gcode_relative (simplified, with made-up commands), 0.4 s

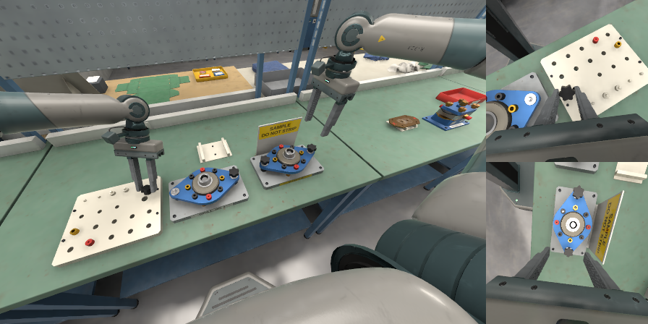R 501 -430 193, 0 0 -100, 100 0 0, 84. L 529 185 58, -39 21 -90, 38 92 5, 38. Base. Camera 130 -27 530, 63 -22 -74, -33 -95 0

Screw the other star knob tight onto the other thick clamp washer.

T2 G91 G1 X-8.8 Y-20.8 Z10.9 A-1.7 B-5.9 C15.3 S28.4
